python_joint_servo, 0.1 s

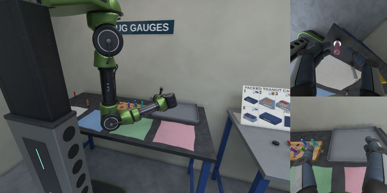R joints 57 -9 116 78 -107 27, 457 -399 180, 93 7 -37, 8 -100 0, 126, tips 0 -75 146, 12 74 147, -12 74 147. L joints 78 -5 115 29 -82 135, 212 592 60, 0 0 -100, 86 50 0, 40, tips 0 29 146, 12 -28 147, -12 -28 147. Torso joints 696. Base. Camera -465 -545 577, 89 26 -38, 28 -96 1
right.servo_j([0.990, -0.159, 2.018, 1.353, -1.866, 0.469])
right.gripper.move(0.126)
right.move_thumb(0.000, -0.075, 0.146)
right.move_index(0.012, 0.074, 0.147)
right.move_middle(-0.012, 0.074, 0.147)
left.servo_j([1.367, -0.079, 2.001, 0.507, -1.429, 2.356])
left.gripper.move(0.040)
left.move_thumb(0.000, 0.029, 0.146)
left.move_index(0.012, -0.028, 0.147)
left.move_middle(-0.012, -0.028, 0.147)
torso.move(0.696)
base.move(0.000, 0.000, 0.000)

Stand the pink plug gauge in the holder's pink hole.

left.servo_j([1.370, -0.081, 2.005, 0.508, -1.432, 2.355])
left.gripper.move(0.030)
left.move_thumb(0.000, 0.024, 0.146)
left.move_index(0.012, -0.023, 0.147)
left.move_middle(-0.012, -0.023, 0.147)
